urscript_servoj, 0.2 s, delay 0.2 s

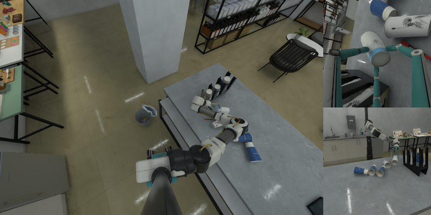R joints 59 68 -92 103 36 -109 -37, 433 -650 1037, -16 -82 -55, 11 54 -83, 54, tips 0 -31 198, 30 16 199, -31 16 199. Torso joints 534. Base. Head -9 63. Camera 36 -21 2038, 45 -6 -89, -15 -99 -1
servoj([1.0334, 1.1937, -1.5973, 1.7918, 0.6302, -1.9084, -0.6462])
rq_move(176)
set_thumb([0.000, -0.031, 0.198])
set_index([0.030, 0.016, 0.199])
set_middle([-0.031, 0.016, 0.199])
set_torso([0.534])
set_base([0.000, 0.000, 0.0000])
set_head([-0.1515, 1.1005])

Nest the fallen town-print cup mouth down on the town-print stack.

servoj([1.0470, 1.2044, -1.5861, 1.8109, 0.6365, -1.9344, -0.6597])
rq_move(198)
set_thumb([0.000, -0.030, 0.198])
set_index([0.018, 0.013, 0.196])
set_middle([-0.018, 0.015, 0.197])
set_base([0.000, 0.000, -0.0001])
set_head([-0.1517, 1.0984])
